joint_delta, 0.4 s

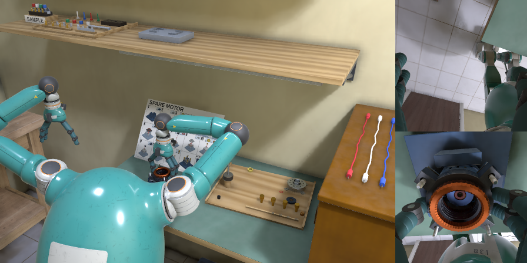R joints 128 60 -77 119 -67 87 14, 389 -70 946, -7 4 -100, -29 -96 -1, 74, tips 0 -48 145, 12 42 141, -12 43 144. L joints 128 109 -56 121 -51 116 -37, 320 341 1095, 0 0 -100, 0 -100 0, 126, tips 0 75 145, 12 -74 147, -12 -74 147. Torso joints 375. Camera -834 -500 1815, 86 20 -46, 22 -98 0

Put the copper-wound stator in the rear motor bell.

R494499498504492495502497t500499500i500501501m500501501
